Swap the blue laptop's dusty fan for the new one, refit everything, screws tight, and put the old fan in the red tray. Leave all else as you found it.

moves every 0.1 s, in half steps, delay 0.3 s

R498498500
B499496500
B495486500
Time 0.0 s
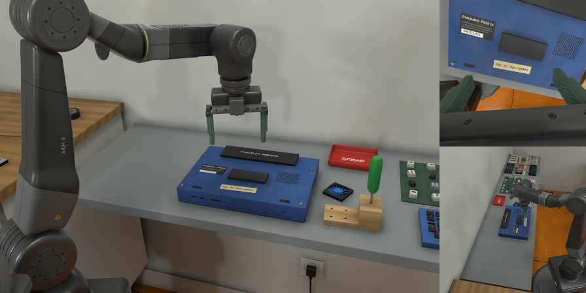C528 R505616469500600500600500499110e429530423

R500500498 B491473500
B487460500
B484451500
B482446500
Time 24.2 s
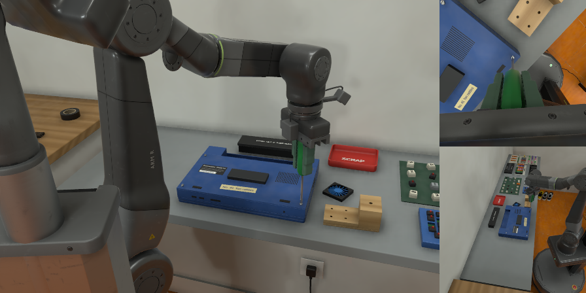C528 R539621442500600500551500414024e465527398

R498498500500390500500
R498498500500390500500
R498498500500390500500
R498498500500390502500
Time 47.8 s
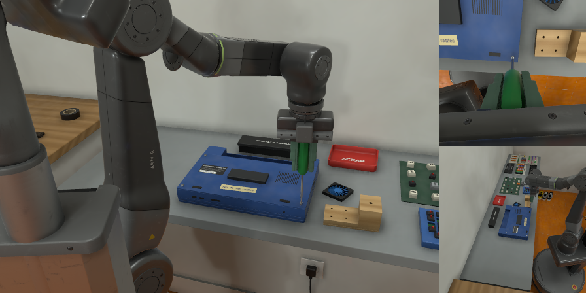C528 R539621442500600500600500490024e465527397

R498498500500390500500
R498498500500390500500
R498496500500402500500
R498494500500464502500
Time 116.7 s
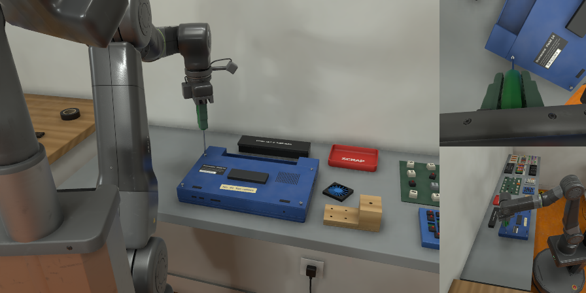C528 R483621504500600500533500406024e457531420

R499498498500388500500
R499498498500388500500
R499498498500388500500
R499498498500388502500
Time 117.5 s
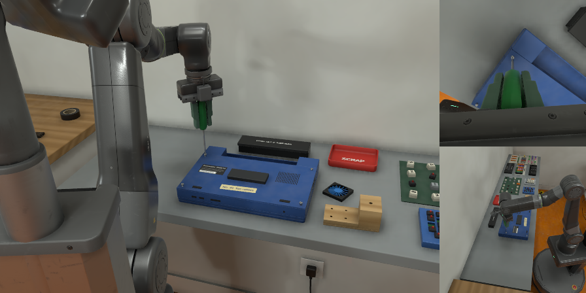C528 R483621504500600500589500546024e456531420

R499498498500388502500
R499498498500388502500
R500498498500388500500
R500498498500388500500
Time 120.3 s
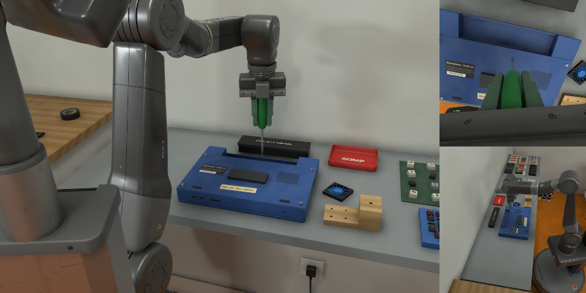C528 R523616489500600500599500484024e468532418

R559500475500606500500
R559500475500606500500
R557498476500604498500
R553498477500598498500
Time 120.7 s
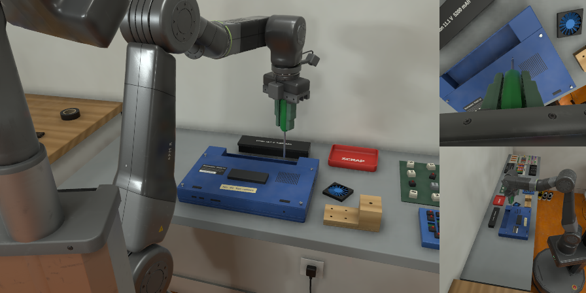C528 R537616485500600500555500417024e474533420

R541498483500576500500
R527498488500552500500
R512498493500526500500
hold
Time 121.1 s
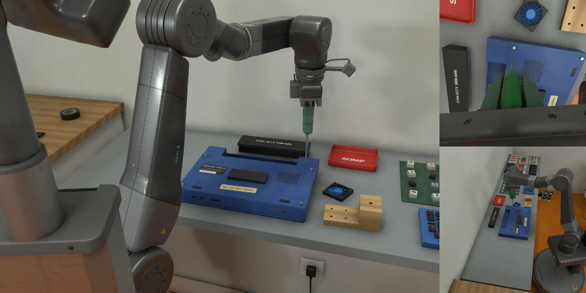C528 R550616480500600500482500402024e480535421

R497498497500500498500
hold
R498498500500500500500
hold
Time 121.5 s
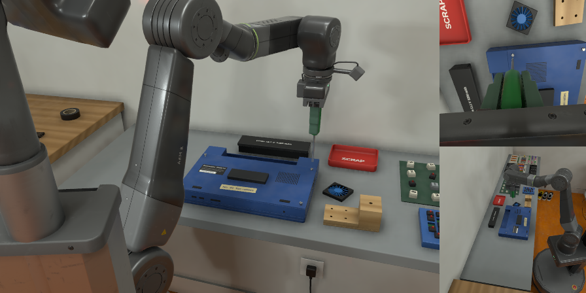C528 R553616479500600500466500406024e483536421

R498500500
R497510497
R495520497
R497522497
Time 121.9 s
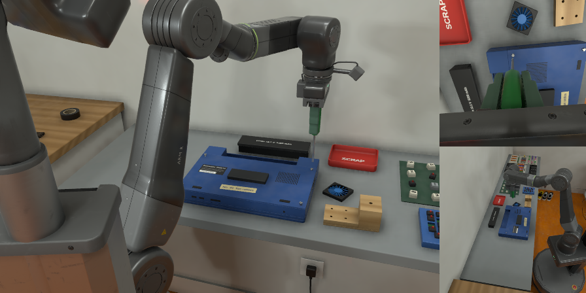C528 R553616479500600500466500406024e483536421

R498516500
R500510502
R501504504
R500504502
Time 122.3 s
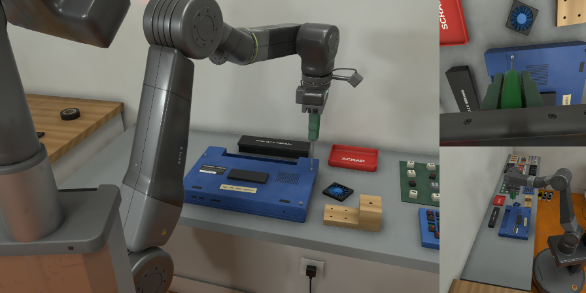C528 R552620479500600500466500406024e483536422

R496502499
hold
hold
hold
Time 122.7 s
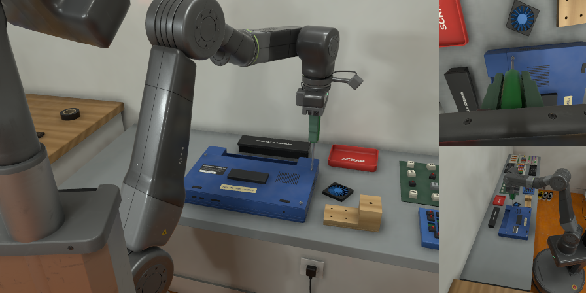C528 R552621479500600499466499406024e484537423

R498502500500454500500
R498502500500406500500
R499502498500390500500
R499502498500390500500
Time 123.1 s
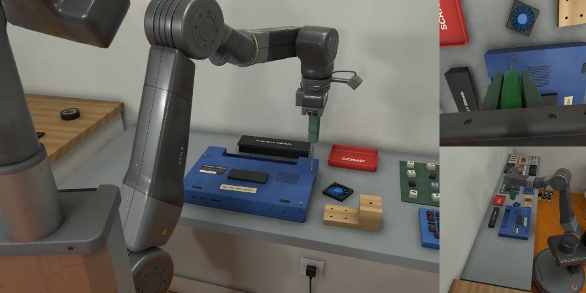C528 R552621479501600500470500404024e483537423

R499500498500390500500
R499500498500390500500
R497498497500388500500
R497498497498388500500
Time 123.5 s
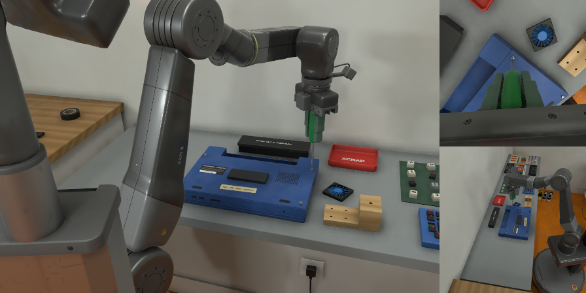C528 R552621479500600500550500413024e483537422

R498498500498390500500
R498498500500390500500
R499498498500390500500
R499498498500392500500
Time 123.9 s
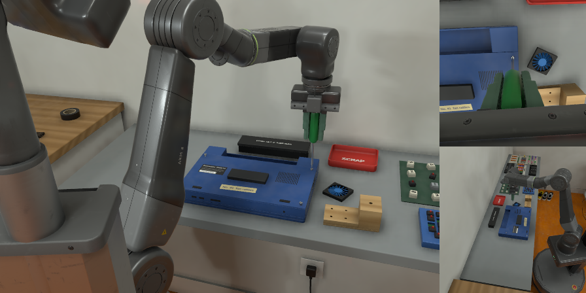C528 R552621479500600500598500480024e483537422

R499498498500392500500
R499498498500390500500
R499498498500390500500
R499496498500402500500
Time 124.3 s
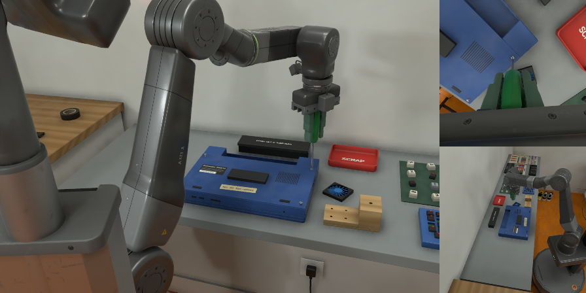C528 R552621479500600500580500560024e483537422

R499494498500464500500
R499490498500532500500
R496492499500580500500
R496494499500606500500
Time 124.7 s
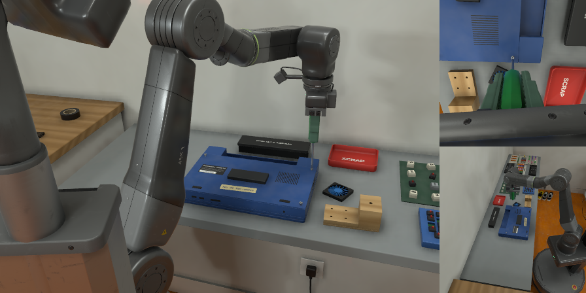C528 R552621479500600500520500598024e484537422

R496496499500614500500
R499498498500614500500
R499498498500616500500
R498498500500616500500
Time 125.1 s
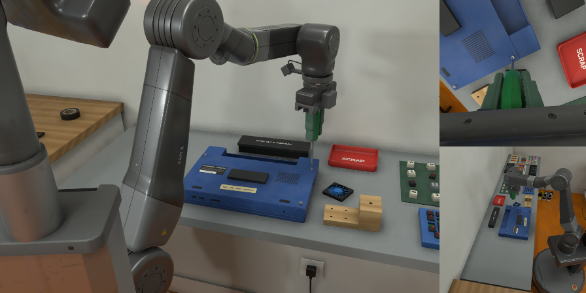C528 R552620479500600500567500574024e483536422

R498498500500616500500
R498498500500616500500
R498498500500616500500
R496498499500618500500
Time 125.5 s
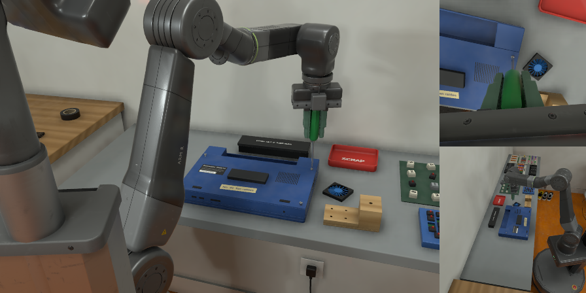C528 R552620479500600500599500484024e483536422

R497500497500618500500
R499500496500616500500
R499502496500616500500
R497502497500608500500
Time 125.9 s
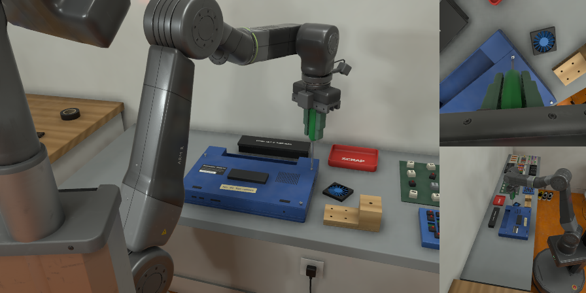C528 R552620479500600500549500413024e483536422

R498504501500568500500
R501504506
R501504506
hold
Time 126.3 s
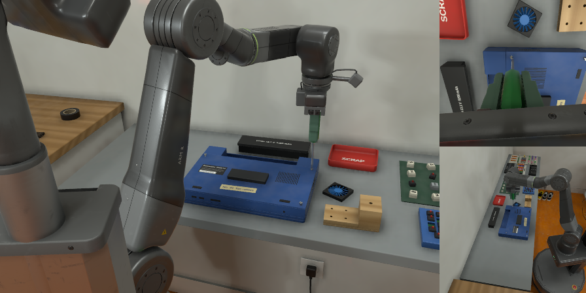C528 R552621478500600500470499405024e483536422

R500500502502500499500
hold
R500500500502492499500
R499500498502452499500
R497498497502410499500
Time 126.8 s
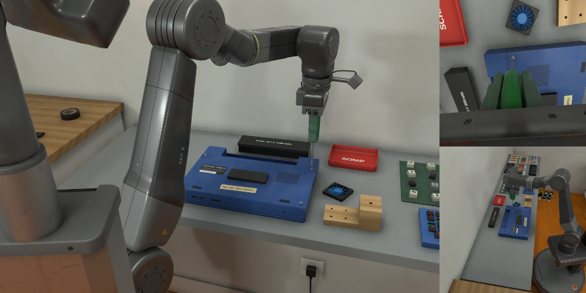C528 R552621479499600499465499406024e484537423

R497498497502392499500
R497498497502390500500
R499498498500390500500
R498498500500390500500
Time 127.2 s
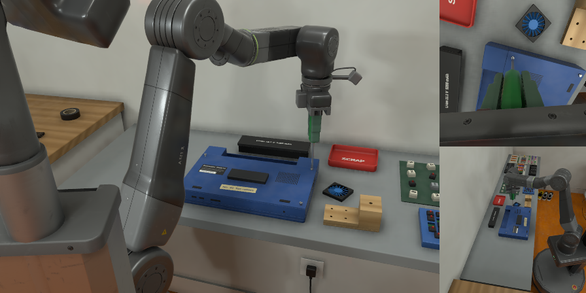C528 R552621479500600500511500401024e483537423

R498498500500392500500
R499498498500392500500
R497498497500390500500
R499498498500390500500
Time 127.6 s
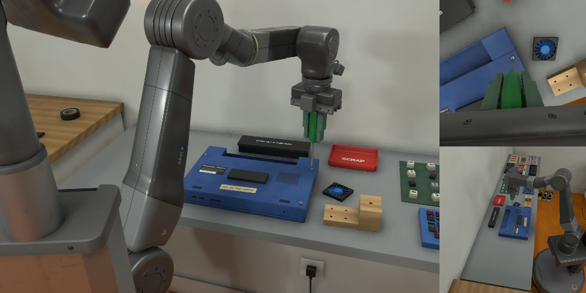C528 R552621479500600500582500442024e483537422

R499498498500390500500
R499498498500392500500
R499498498500392500500
R498498500500390500500
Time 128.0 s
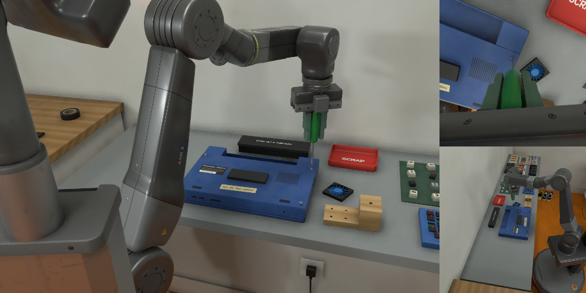C528 R552621479500600500599500512024e483537422

R498498500500390500500
R499496498500402500500
R499494498500464500500
R497490497500532500500
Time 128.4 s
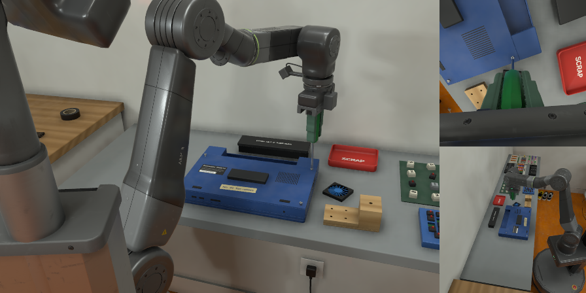C528 R552621479499600500549500587024e484537422

R497492497500578500500
R496494499500604498500
R498496500500614500500
R498498500500616500500
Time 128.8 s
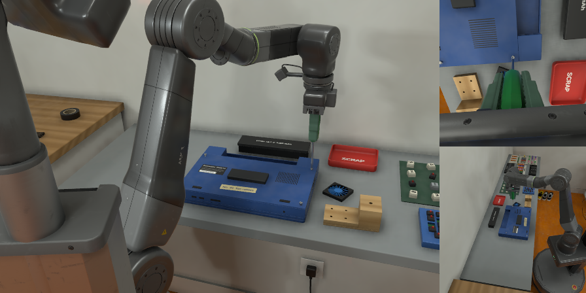C528 R552620479499600500533500594024e483537422

R499500498500616500500
R496498499500616500500
R498496500500618500500
R498498500500618500500
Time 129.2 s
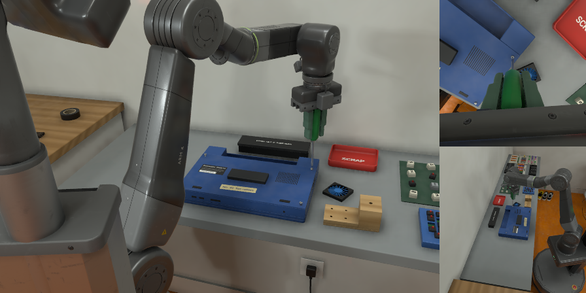C528 R552620479500600500596500528024e483536422

R499498498500616500500
R499498498500616500500
R499500498500616500500
R497502497500616500500
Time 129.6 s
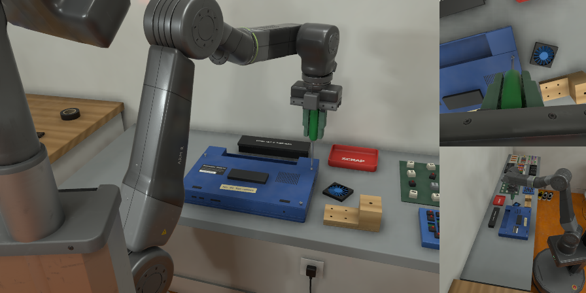C528 R552620479500600500582500442024e483536422

R497502497500616500500
R497500497500608500500
R500502502500568500500
R501504506
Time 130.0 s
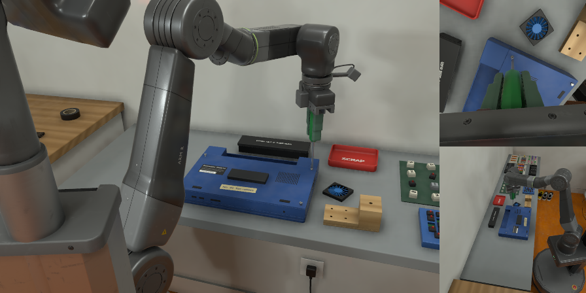C528 R552620479500600500507500400024e483536422

R501504504
R500502502502500499500
hold
hold
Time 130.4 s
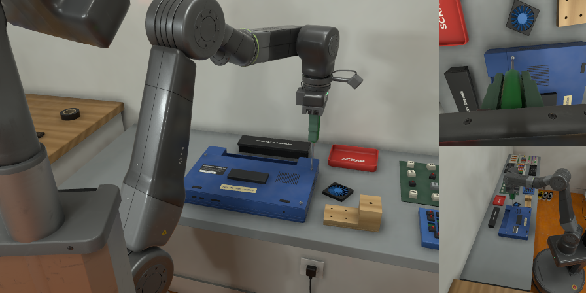C528 R552621479499600499466499406024e484537423

R498500500502452499500
R497500497502406499500
R497498497502392499500
R499498498500390500500
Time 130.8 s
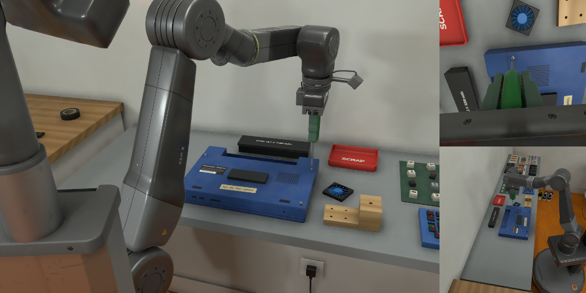C528 R552621479499600499466499406024e484537423

R499498498500390500500
R499498498500390500500
R498498500500390500500
R498498500500390500500
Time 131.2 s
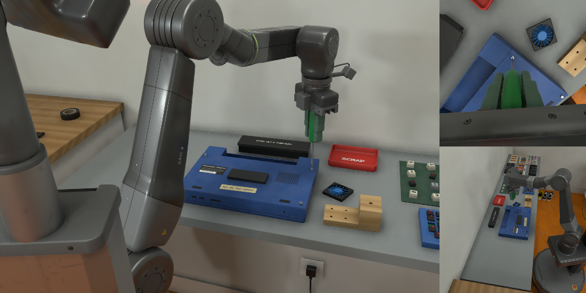C528 R552621479500600500551500414024e483537422

R499498498500392500500
R497498497500392498500
R499498498500390498500
R499498498500390500500
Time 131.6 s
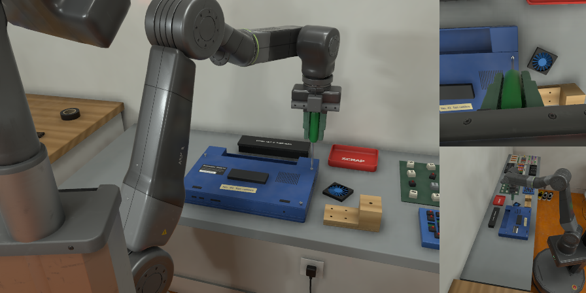C528 R552621479500600500598500480024e484537422

R499498498500392502500
R498498500500390500500
R498498500500390500500
R499496498500402500500
